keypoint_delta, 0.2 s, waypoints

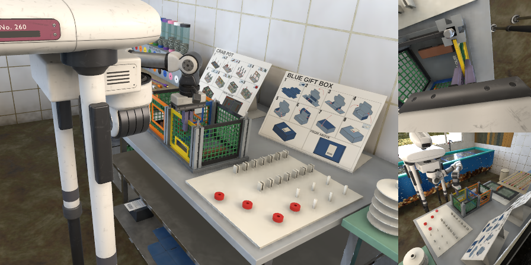R -12 469 1093, 0 100 1, -86 0 -52, 4. Base. Camera 1405, 3 41 91, 100 -6 0

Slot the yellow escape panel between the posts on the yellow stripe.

R500501500518500511481500489
